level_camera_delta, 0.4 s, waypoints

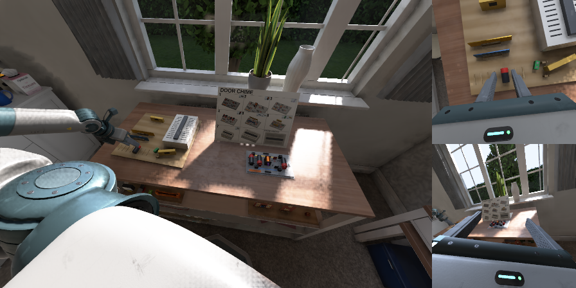R 500 336 -98, -17 7 98, 91 38 13, 128. L -443 582 495, 8 93 37, 98 0 -22, 42. Base. Head 30 50. Camera 651, 0 76 65, 100 0 0

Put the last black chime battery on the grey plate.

R500500500 L501540500500501500500 B500500500 E500500
